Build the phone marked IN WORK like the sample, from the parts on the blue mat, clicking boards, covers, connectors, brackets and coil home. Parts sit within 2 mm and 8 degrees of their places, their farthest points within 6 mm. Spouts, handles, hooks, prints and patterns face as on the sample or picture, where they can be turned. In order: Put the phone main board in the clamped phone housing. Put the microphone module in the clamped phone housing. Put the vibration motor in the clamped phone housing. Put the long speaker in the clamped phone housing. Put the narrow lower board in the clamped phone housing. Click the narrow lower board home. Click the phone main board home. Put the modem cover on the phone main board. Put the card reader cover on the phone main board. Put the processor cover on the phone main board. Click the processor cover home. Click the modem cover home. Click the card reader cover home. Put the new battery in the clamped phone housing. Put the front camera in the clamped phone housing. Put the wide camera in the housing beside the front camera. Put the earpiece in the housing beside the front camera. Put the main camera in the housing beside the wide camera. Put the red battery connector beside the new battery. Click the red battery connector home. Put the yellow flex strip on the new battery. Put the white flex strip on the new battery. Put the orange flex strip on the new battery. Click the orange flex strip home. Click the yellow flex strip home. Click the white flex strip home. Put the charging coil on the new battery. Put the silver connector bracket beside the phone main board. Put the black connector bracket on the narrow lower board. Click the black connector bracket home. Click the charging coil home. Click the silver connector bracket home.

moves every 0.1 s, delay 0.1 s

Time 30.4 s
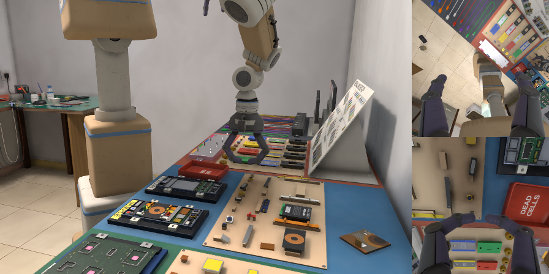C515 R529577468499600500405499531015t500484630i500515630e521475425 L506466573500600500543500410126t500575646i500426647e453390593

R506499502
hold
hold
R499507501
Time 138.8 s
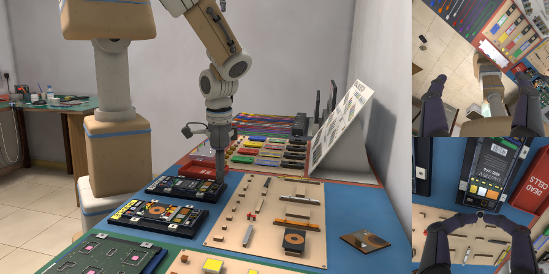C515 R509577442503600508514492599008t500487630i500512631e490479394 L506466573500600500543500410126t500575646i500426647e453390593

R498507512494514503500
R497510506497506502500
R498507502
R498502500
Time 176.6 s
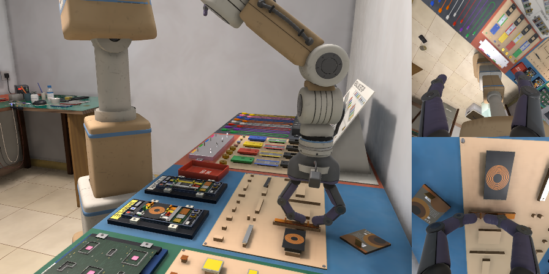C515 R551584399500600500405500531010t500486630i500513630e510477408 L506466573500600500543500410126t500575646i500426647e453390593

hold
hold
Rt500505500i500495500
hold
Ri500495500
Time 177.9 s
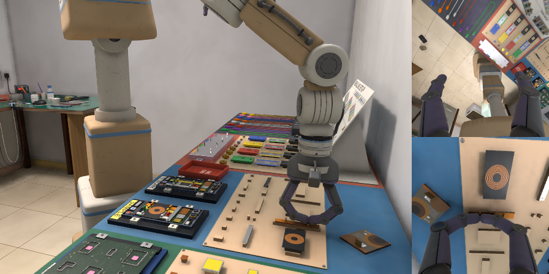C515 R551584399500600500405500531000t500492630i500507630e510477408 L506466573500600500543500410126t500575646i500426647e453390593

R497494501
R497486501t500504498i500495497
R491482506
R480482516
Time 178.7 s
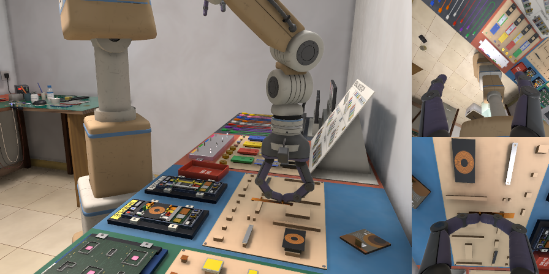C515 R535577413501600499405501531000t500492630i500507631e501468393 L506466573500600500543500410126t500575646i500426647e453390593

R459499538
R458498538
R458498538
R459499538
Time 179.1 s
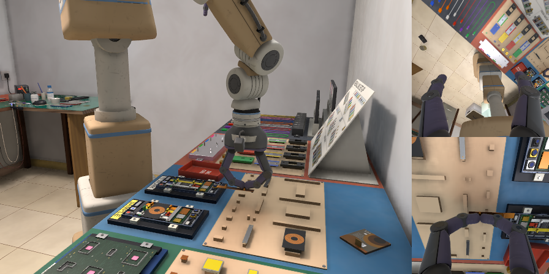C515 R517577428501600500405501531000t500492630i500507631e497470391 L506466573500600500543500410126t500575646i500426647e453390593

R459499537500501501500
R458499537
R461499535
R466500531
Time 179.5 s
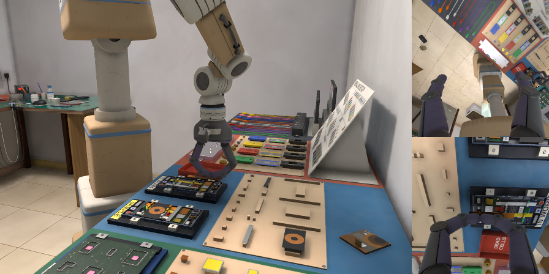C515 R500577444500600500405500532000t500492630i500507631e494479395 L506466573500600500543500410126t500575646i500426647e453390593

R474503524
R485507514
R493508505
R497504501
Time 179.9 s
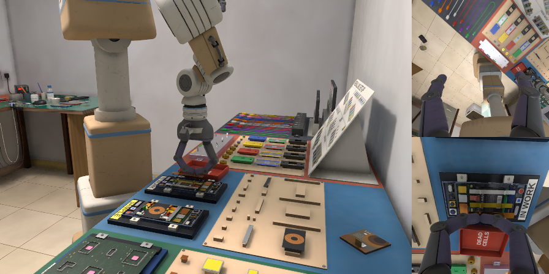C515 R493580450500600500405500532000t500492630i500507631e492485399 L506466573500600500543500410126t500575646i500426647e453390592

hold
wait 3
R500499500
R501499500
hold
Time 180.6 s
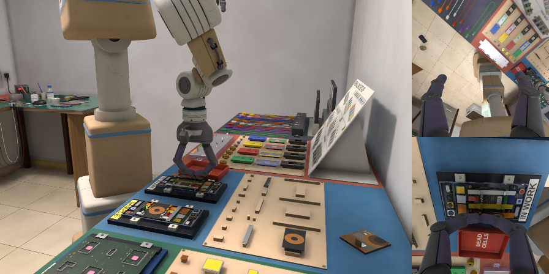C515 R493580450500600500405500532000t500492630i500507631e492485399 L506466573500600500543500410126t500575646i500426647e453390592

hold
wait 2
R499501500
R499503500
R498503500
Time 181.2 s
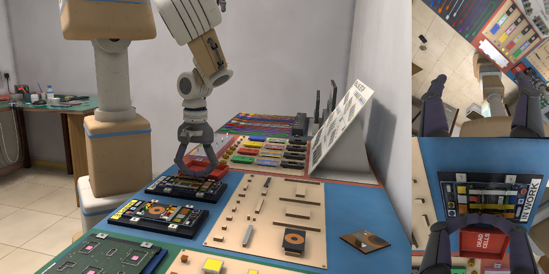C515 R493581450500600500405500532000t500492630i500507631e492485400 L506466573500600500543500410126t500575646i500426647e453390592

R498503501
R499503501
R499502500
R499500500500501499500
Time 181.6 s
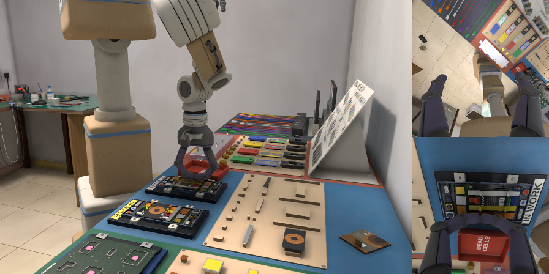C515 R493583450500600500405500532000t500492630i500507631e491486400 L506466573500600500543500410126t500575646i500426647e453390592

hold
R499499500500500500500
hold
hold
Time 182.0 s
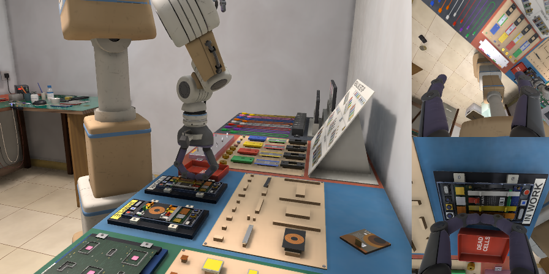C515 R493583450500600500405500532000t500492630i500507631e491486400 L506466573500600500543500410126t500575646i500426647e453390592

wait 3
Rt500502499i500497499
Rt500499500i500499500
Rt500498500i500502500
Rt500495500i500505500
Ri500506500
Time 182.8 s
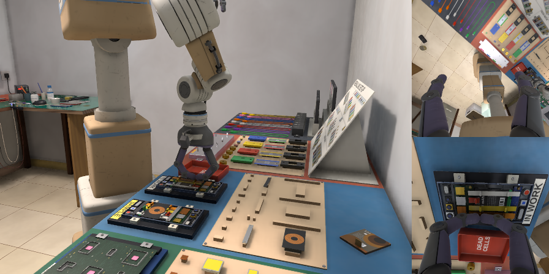C515 R493583450500600500405500532002t500490630i500508631e491486400 L506466573500600500543500410126t500575646i500426647e453390592

hold
hold
hold
R498496501
R499493501
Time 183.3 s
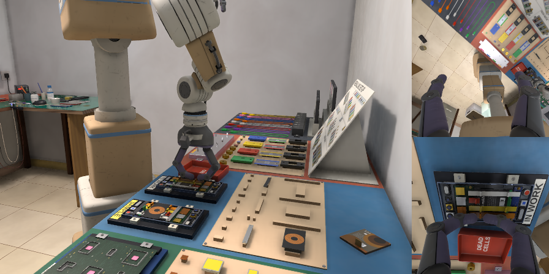C515 R493582450500600500405500532009t500487630i500513631e491486400 L506466573500600500543500410126t500575646i500426647e453390592

R499491500
R499491500
R499493500
hold
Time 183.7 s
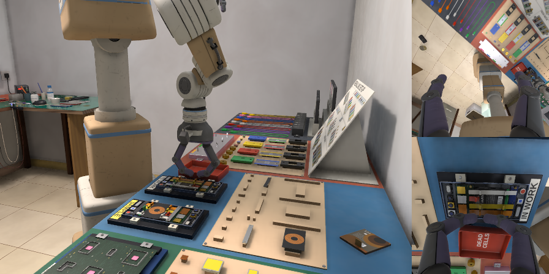C515 R493579450500600500405500532009t500487630i500513631e492484399 L506466573500600500543500410126t500575646i500426647e453390592

hold
hold
R497499501t500506500i500495500
R494500502
R493501502i500495500
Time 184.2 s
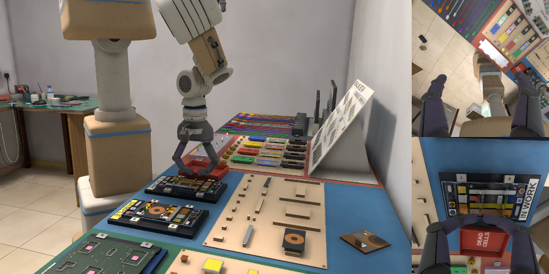C515 R493579450500600500405500532004t500490630i500511631e492485399 L506466573500600500543500410126t500575646i500426647e453390592

R493501502500499500500t500504500i500495500
R493501502t500500499i500497498
R493501503t500506496i500489493
R493501503t500508494i500487491
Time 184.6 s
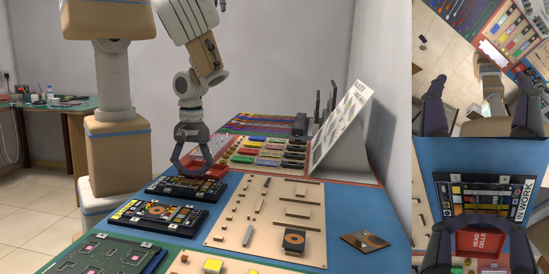C515 R490580451500600500405500531000t500493630i500507631e491486400 L506466573500600500543500410126t500575646i500426647e453390592

R493502502t500504498i500494497
R495503501t500501500i500498499
R497504500t500501500
R498505500t500500499i500498499
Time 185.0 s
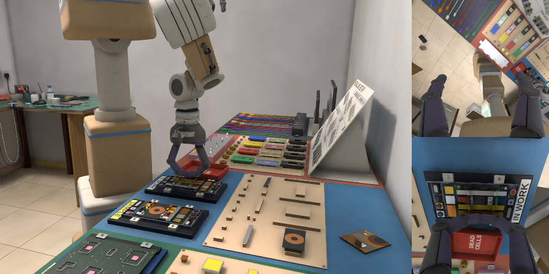C515 R488582452500600500405500531000t500493630i500506630e490487400 L506466573500600500543500410126t500575646i500426647e453390592

R499505501500499499500t500500499i500498499
R499505501t500503498i500494497
R499507500500500500500t500509495i500486491
R499507499t500514491i500480486
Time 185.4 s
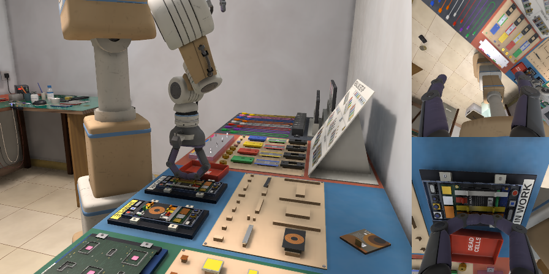C515 R488583452500600500405500531000t500493628i500505628e489487400 L506466573500600500543500410126t500575646i500426647e454390592

R500508499t500514491i500480486
R500509499
R500507499
R500501499i500480487
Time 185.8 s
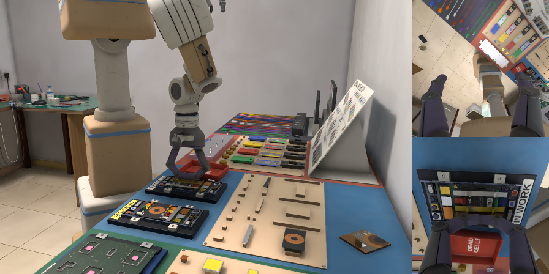C515 R488584452499600501405499531000t500494627i500505627e489487400 L506466573500600500543500410126t500575646i500426647e454390592

R500495499
R500493499t500513492
R499492500i500479485
hold
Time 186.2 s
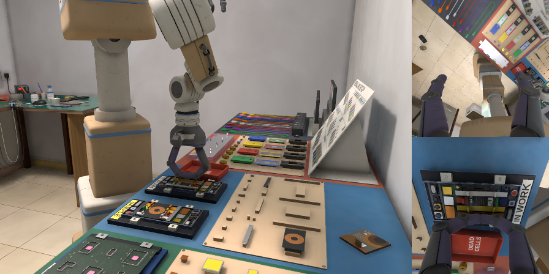C515 R488582451500600500405500531000t500495628i500505629e490486400 L506466573500600500543500410126t500575646i500426647e453390592

hold
hold
hold
R498498497t500509493i500484489
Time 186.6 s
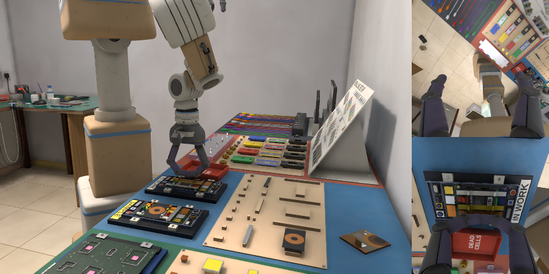C515 R488581452500600500405500531000t500495628i500505629e490486400 L506466573500600500543500410126t500575646i500426647e453390592

R496498493t500505496i500490493
R495500492t500501499i500496498
R496504494t500498500i500501500
R498506496t500498500
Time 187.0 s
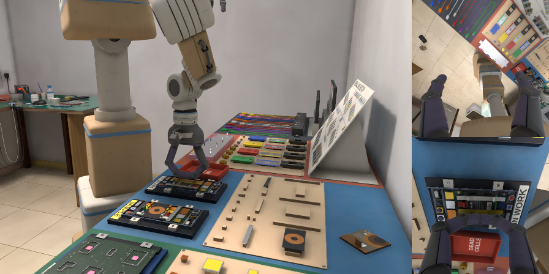C515 R487582449500600500405500531000t500493629i500506629e489485397 L506466573500600500543500410126t500575646i500426647e453390592

R499505499i500501500
R499505501
R498507500t500505497i500492495
R498507499t500511494i500484490
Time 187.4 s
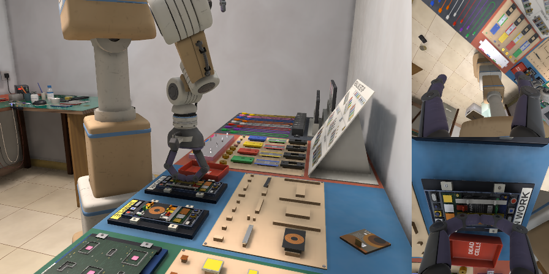C515 R487584449500600500405500531000t500492627i500505627e489485398 L506466573500600500543500410126t500575646i500426647e454390592

R499508499t500514492i500481487
Rt500513493
hold
R499501499i500481489
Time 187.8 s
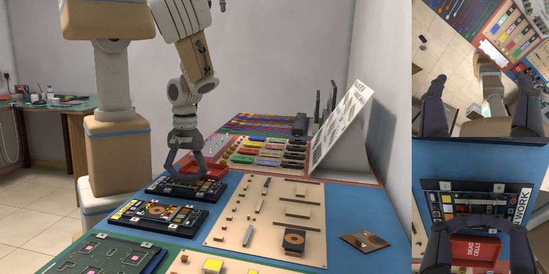C515 R487584449499600501405499531000t500494626i500505626e489485398 L506466573500600500543500410126t500575646i500426647e454390592

R499495499
R499492499t500512493i500480487
R499492500t500513492i500479486
hold
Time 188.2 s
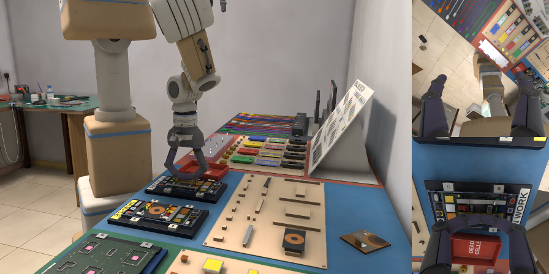C515 R487582448500600500405500531000t500494628i500505629e489484397 L506466573500600500543500410126t500575646i500426647e453390592

hold
R499498501
hold
R499499499t500511492i500482487
R497498493t500507494i500487491
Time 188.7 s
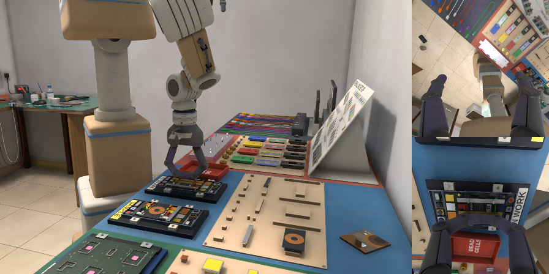C515 R487581448500600500405500531000t500494629i500505629e489484397 L506466573500600500543500410126t500575646i500426647e453390592

R494498486t500503497i500493495
R493500484t500499500i500500499
R493504487t500498500i500502500
R496505492
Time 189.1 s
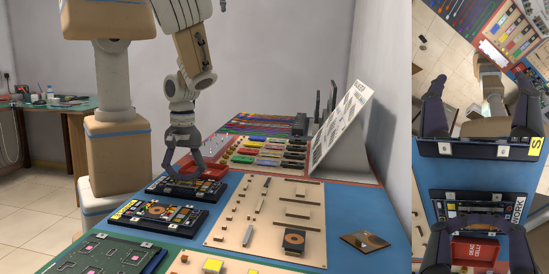C515 R485582443500600500405500531000t500492629i500505629e488480393 L506466573500600500543500410126t500575646i500426647e453390592

R498505498
R498505500t500503499i500496498
R498506500t500508495i500488492
R499507500t500514491i500480486
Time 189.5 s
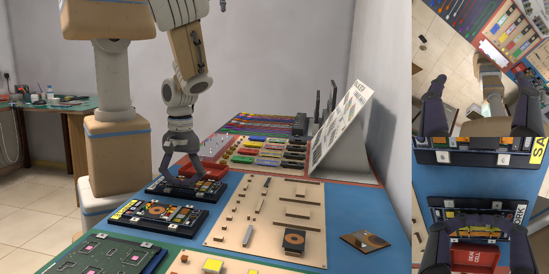C515 R485583442500600500405500531000t500492628i500506628e487480393 L506466573500600500543500410126t500575646i500426647e454390592

R500508500t500513492
hold
Rt500512494
Ri500480488
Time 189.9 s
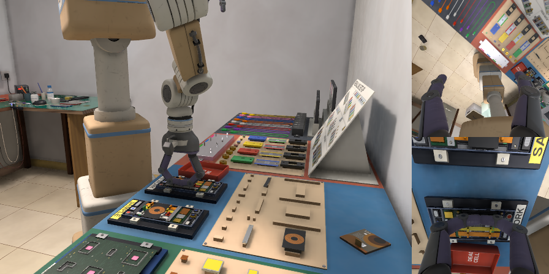C515 R485584442499600500405499531000t500494626i500505626e487480393 L506466573500600500543500410126t500575646i500426647e454390592

hold
R500507500t500512494
R500501500t500505497i500489494
R501493498t500490503i500508501
R506485492t500480502i500522503
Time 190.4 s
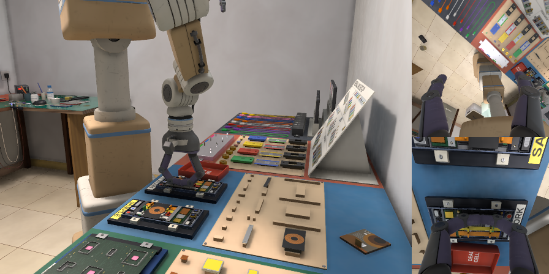C515 R485583441499600500405499531000t500492628i500505627e488480393 L506466573500600500543500410126t500575646i500426647e454390592

R511479485t500480502i500523503
R520484475t500485501
R527492466
R532497460
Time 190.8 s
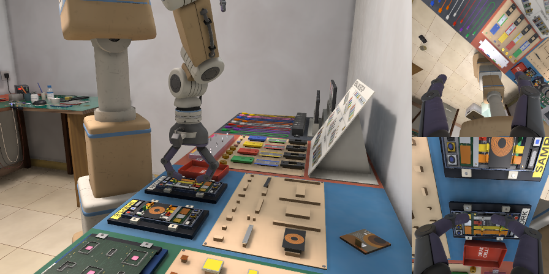C515 R494577431500600500405500531039t500471630i500527630e492469388 L506466573500600500543500410126t500575646i500426647e453390592

R532498459
R531498460
R531498461
R531498460
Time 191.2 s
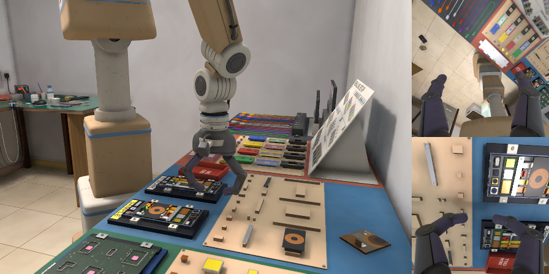C515 R508577414500600500405500531041t500470630i500528630e494460385 L506466573500600500543500410126t500575646i500426647e453390593

R531498460
R531499460
R532499460
R530498460
